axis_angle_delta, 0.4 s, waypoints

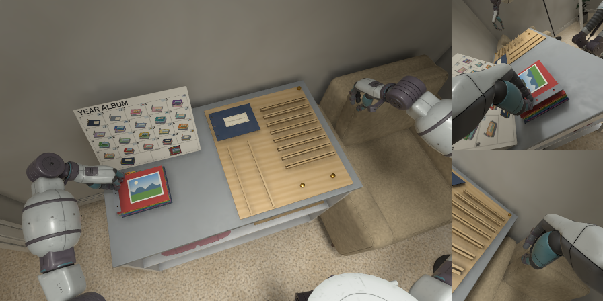R 846 -426 173, 4 -12 -99, 100 8 3, 13, tips 21 42 154, 30 75 154, 6 75 154. L 741 588 93, 1 -4 -100, -7 100 -4, 0, tips 21 -49 154, 30 -65 154, 5 -69 156. Base. Camera 320 239 1080, 43 -9 -90, -22 -98 0

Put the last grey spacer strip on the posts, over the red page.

right position: 0.0 0.0 0.0; gripper: 1.3; thumb: 0.0 0.0 0.0; index: 0.0 0.1 0.0; middle: 0.0 0.0 0.0
left position: -0.1 0.0 -0.4; thumb: 0.1 -1.3 -0.4; index: 0.0 0.6 -0.3; middle: 0.0 0.6 -0.3
base: 0.0 0.0 0.0
